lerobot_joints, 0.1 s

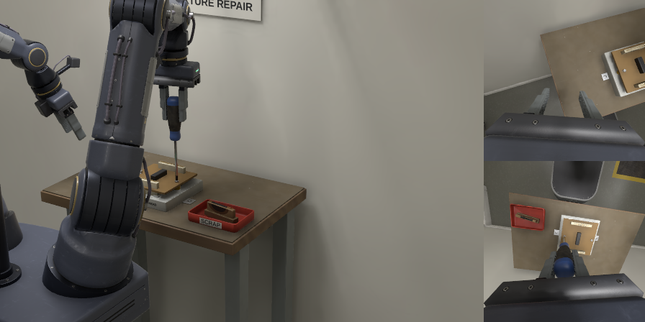R joints -42 33 -20 80 -8 77 12, 472 -51 207, 0 0 -100, -23 97 0, 29. L joints 40 13 39 115 -30 34 -7, 461 245 119, 39 -16 -91, -37 -93 0, 58. Torso joints 490. Base. Camera -914 -1062 769, 80 48 -37, 52 -86 0
{"right_j1.pos": -41.8, "right_j2.pos": 32.8, "right_j3.pos": -20.5, "right_j4.pos": 80.1, "right_j5.pos": -7.6, "right_j6.pos": 76.9, "right_j7.pos": 12.4, "right_grip.pos": 26, "left_j1.pos": 39.8, "left_j2.pos": 12.9, "left_j3.pos": 39.2, "left_j4.pos": 115.4, "left_j5.pos": -30.3, "left_j6.pos": 33.8, "left_j7.pos": -6.5, "left_grip.pos": 53, "t1.pos": 490.0, "forward.pos": 0.0, "left.pos": 0.0, "turn_left.pos": 0.0}

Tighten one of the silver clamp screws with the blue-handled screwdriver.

{"right_j1.pos": -45.2, "right_j2.pos": 33.8, "right_j3.pos": -25.9, "right_j4.pos": 80.5, "right_j5.pos": -4.5, "right_j6.pos": 76.0, "right_j7.pos": 36.1, "right_grip.pos": 0, "left_j1.pos": 39.7, "left_j2.pos": 12.9, "left_j3.pos": 39.2, "left_j4.pos": 115.4, "left_j5.pos": -30.2, "left_j6.pos": 33.9, "left_j7.pos": -6.6, "left_grip.pos": 53, "t1.pos": 489.7, "forward.pos": -0.1, "left.pos": 0.0, "turn_left.pos": 0.0}
